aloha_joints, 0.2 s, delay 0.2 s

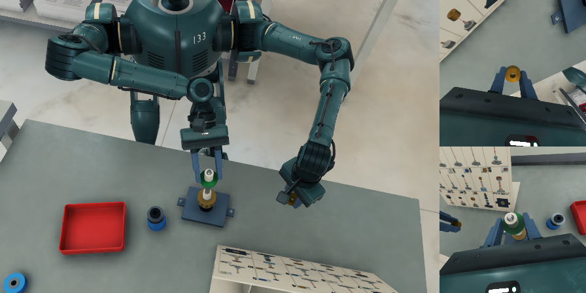R joints 124 7 -106 100 -110 72 95, 519 53 189, 77 6 -64, 8 -100 0, 41. L joints 119 34 -124 69 118 -86 143, 562 274 114, -1 0 -100, -89 -45 1, 29. Torso joints 244. Base. Camera 964 -27 1037, -53 12 -84, 11 99 7
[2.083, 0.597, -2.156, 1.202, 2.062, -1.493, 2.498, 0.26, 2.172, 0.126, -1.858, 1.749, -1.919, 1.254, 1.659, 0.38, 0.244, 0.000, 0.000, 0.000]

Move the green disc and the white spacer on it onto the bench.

[2.082, 0.597, -2.156, 1.203, 2.061, -1.492, 2.499, 0.18, 2.259, 0.174, -1.776, 1.708, -1.796, 1.300, 1.528, 0.32, 0.245, 0.000, 0.000, 0.000]
